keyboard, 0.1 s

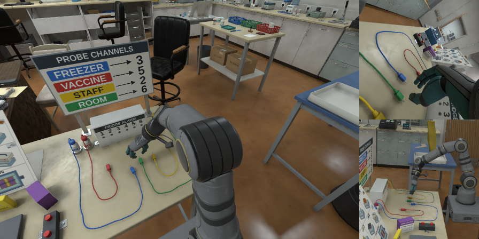R -165 544 414, -14 96 23, -90 -2 -44, 21, tips 12 23 104, 20 56 105, 5 56 105. Base. Camera 622, 0 66 75, 100 0 0

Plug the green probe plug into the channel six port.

> f4 i1 q3
